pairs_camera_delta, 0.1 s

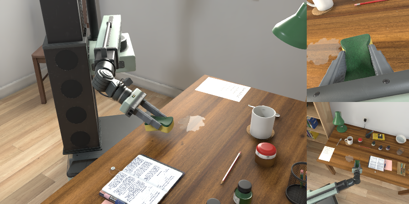R 24 70 1234, 81 58 -3, -38 49 -79, 44. Camera 757, -3 -85 -52

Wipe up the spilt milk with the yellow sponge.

position x=-16 y=+1 z=+1 rotation rx=+0.2 ry=+1.0 rz=+1.2 grip=-2
